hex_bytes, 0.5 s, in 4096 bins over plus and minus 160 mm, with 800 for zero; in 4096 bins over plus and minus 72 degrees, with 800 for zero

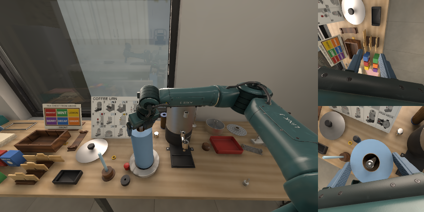R -82 332 367, -26 90 34, 81 0 59, 100. L -474 211 208, -20 94 29, -25 23 -94, 40. Base. Camera 591, 0 50 86, 100 0 0

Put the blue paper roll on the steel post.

79C8038D77F68067FC1C1800800800800800800A27800800800
